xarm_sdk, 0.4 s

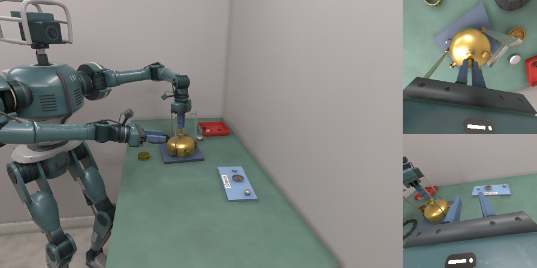R 561 98 202, 58 79 -21, 81 -59 0, 40. L 476 350 150, 0 0 -100, -6 100 0, 10. Base. Camera 1149 -593 590, -47 79 -38, 85 52 4
right.set_servo_cartesian([561.4, 97.6, 202.4, -180.0, -78.1, 53.7])
right.set_gripper_position(307)
left.set_servo_cartesian([475.7, 349.5, 149.8, -179.9, 0.2, -176.7])
left.set_gripper_position(80)
base.move(0.0, 0.0, 0.0)

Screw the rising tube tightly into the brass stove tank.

right.set_servo_cartesian([561.0, 97.4, 202.7, -180.0, -78.2, 53.7])
left.set_servo_cartesian([475.0, 348.4, 149.7, -180.1, 0.2, -201.6])
left.set_gripper_position(3)
base.move(0.1, 0.0, 0.0)
